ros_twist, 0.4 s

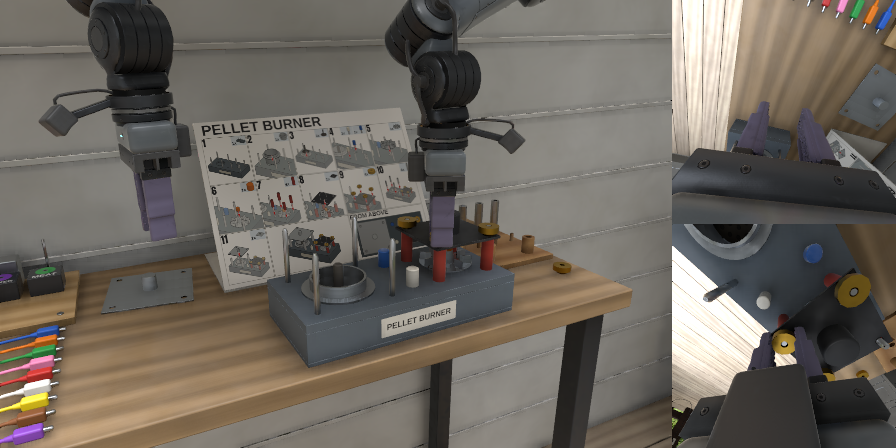R 206 -89 130, 0 0 -100, 87 -50 0, 27. L 258 278 187, 0 0 -100, 99 12 0, 36. Base. Camera -367 312 373, 88 -37 -31, -40 -92 -3

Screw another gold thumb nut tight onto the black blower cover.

right_twist: {linear: {x: 0.000, y: 0.000, z: 0.000}, angular: {x: 0.01, y: 0.01, z: 2.23}}
right_gripper: {position: 0.040}
left_twist: {linear: {x: 0.000, y: 0.000, z: 0.000}, angular: {x: 0.00, y: 0.00, z: 0.00}}
left_gripper: {position: 0.036}
cmd_vel: {linear: {x: 0.000, y: 0.000}, angular: {z: 0.000}}
